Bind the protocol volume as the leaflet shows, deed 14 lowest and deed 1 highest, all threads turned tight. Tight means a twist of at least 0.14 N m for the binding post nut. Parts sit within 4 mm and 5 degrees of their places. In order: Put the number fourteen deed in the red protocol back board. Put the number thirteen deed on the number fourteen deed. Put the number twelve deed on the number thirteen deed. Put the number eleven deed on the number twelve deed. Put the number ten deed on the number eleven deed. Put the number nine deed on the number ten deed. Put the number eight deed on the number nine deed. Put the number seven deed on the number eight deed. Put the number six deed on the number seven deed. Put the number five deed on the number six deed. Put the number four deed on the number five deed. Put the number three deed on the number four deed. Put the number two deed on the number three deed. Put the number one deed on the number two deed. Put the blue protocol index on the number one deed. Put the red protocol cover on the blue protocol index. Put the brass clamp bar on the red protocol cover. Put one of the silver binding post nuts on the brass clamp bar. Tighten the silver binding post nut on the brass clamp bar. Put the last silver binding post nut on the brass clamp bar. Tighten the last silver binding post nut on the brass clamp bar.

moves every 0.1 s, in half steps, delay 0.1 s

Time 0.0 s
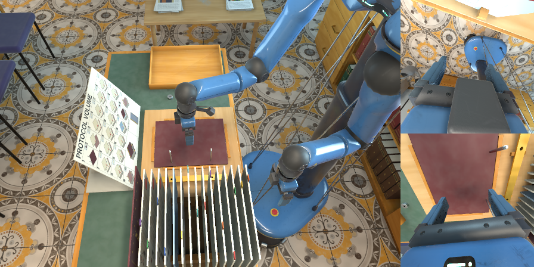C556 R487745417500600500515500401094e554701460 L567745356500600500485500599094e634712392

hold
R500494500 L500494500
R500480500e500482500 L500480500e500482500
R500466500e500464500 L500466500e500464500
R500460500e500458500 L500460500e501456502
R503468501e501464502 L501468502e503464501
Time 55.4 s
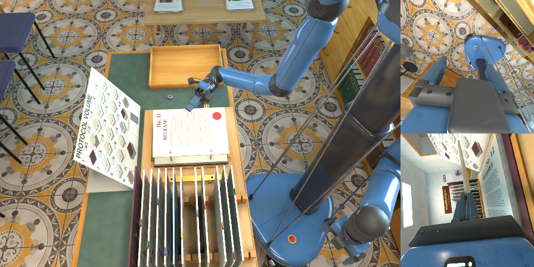C556 R487747445442510419499599513005e576706447 L601736307500600500453500588094e653703363

R502546499500500500500
R502540499
R500528500502500499500
R500518500502500499529
R502510499
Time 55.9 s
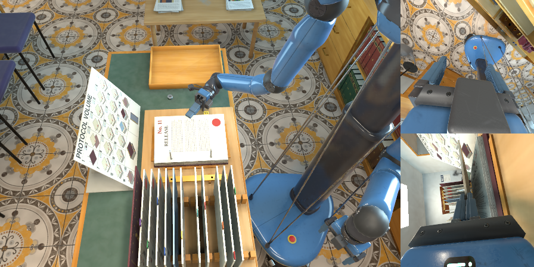C556 R487757445442512419499599515005e571705450 L601736307500600500453500588094e653703363

R502502499
hold
hold
R500500500500500500500
hold
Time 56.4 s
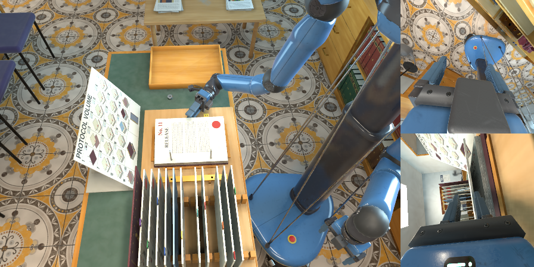C556 R487757445442512419500599515034e571705450 L601736307500600500453500588094e653703363

hold
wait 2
R501498511
R500498524
R498498534
R498496534
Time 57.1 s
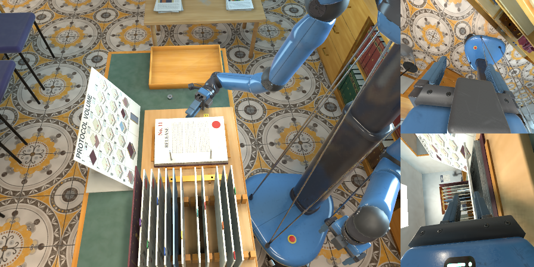C556 R487757449442512419499599515034e569704453 L601736307500600500453500588094e653703363

R502478519503498503500
R509458496508492507479
R517446466513486514500
R523444441516480519500
R526446428518478520500
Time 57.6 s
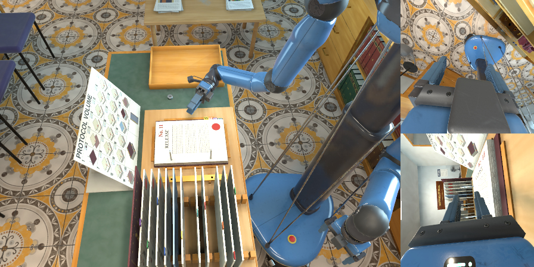C556 R490747445449515415488596524034e575706447 L601736307500600500453500588094e653703363

R527450426518478520500
R527454426517478523500
R527456424517476523500
R527458424517476523500
R527458424516478521500
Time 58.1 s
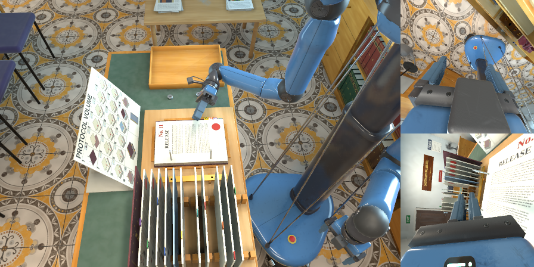C556 R497734424464522409463586535013e586707438 L601736307500600500453500588094e653703363

R527458424516478521500
R527460424517476523500
R527462426517476523500
R526462427517478523500
R526462427517478523500
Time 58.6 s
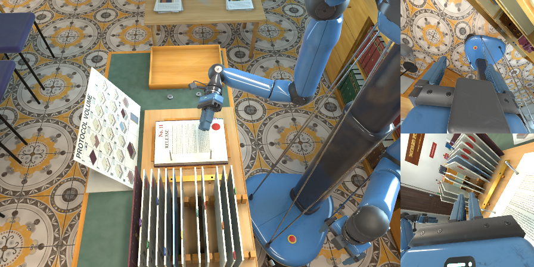C556 R504723403478532408439569539013e594706437 L601736307500600500453500588094e653703363

R527464424515476522500
R527466424515476522500
R527468424517476523500
R526468422515478524500
R528470421515478522500
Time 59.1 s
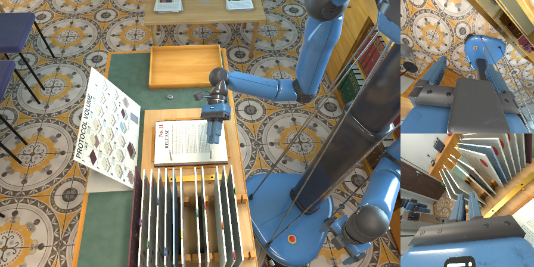C556 R511714382490544411418547532013e595706440 L601736307500600500453500588094e653703363

R528472421515476522500
R525474420515476524500
R524478418515476524500
R526480418515476522500
R527482415515476522500
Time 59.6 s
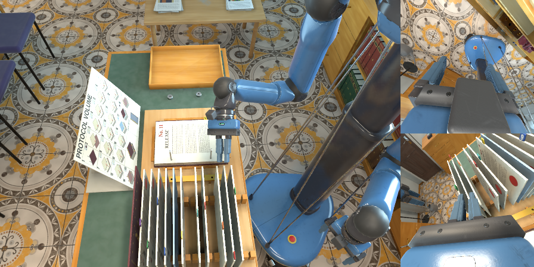C556 R519707360499555417404524517013e586707440 L601736307500600500453500588094e653703363

R526486413515476524500
R526492409517476523500
R524500409516478521500
R520510418514482516500
R515518432514488511500
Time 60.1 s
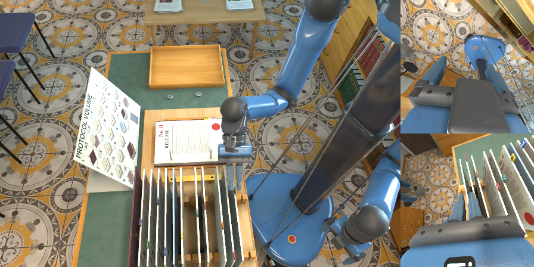C556 R526706336503568426400503499013e574705428 L601736307500600500453500588094e653703363

R509520452510492507500
R504518470506496504500
R500512487
R501504497
hold
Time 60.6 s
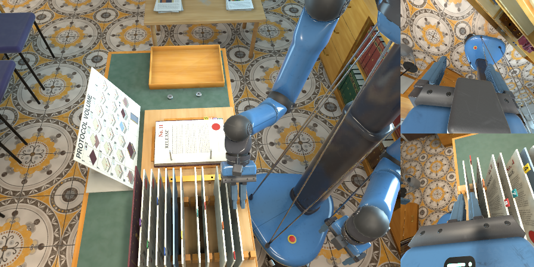C556 R527710329503572430400500495013e571704423 L601736307500600500453500588094e653703363

hold
R500518500509500500500
R501536502515500500500
R499542503513500500500
R499540503512500501500
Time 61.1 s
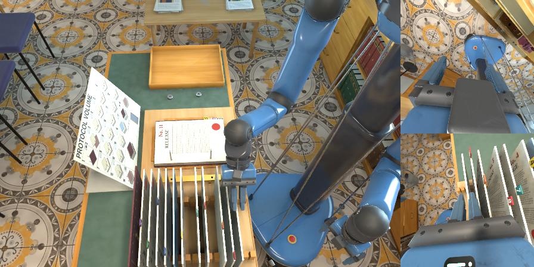C556 R527717329503577436400500495013e571704423 L601736307500600500453500588094e653703363

R501532502
R501522502
R501512502
hold
hold
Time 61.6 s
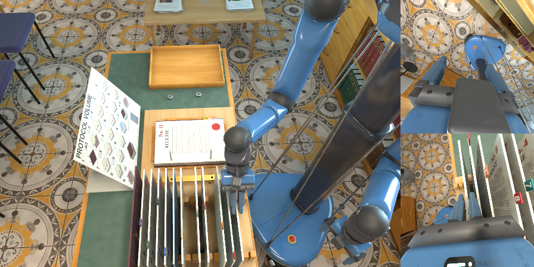C556 R527722329503579439400500495013e572704423 L601736307500600500453500588094e653703363

R500500500500500500487
hold
hold
hold
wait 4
R500488500
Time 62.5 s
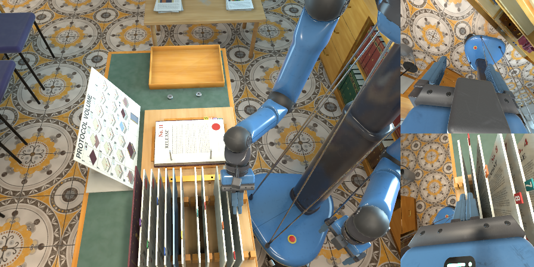C556 R527722329503579439400500495005e572704423 L601736307500600500453500588094e653703363

R500474500
R500456500
R500440504496500500500
R499424507491500500500
R499414516488500499500
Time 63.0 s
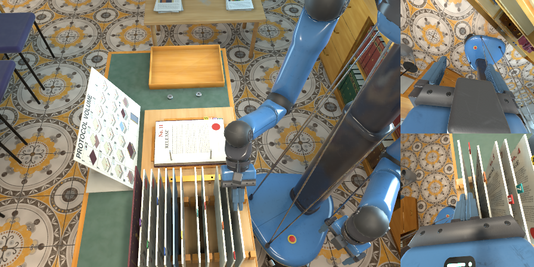C556 R527711330503578437400500495005e569703421 L601736307500600500453500588094e653703363

R496416535481502493500
R492426554473504488500
R487444568471506485500
R483460574470506483500
R482472575471506480500
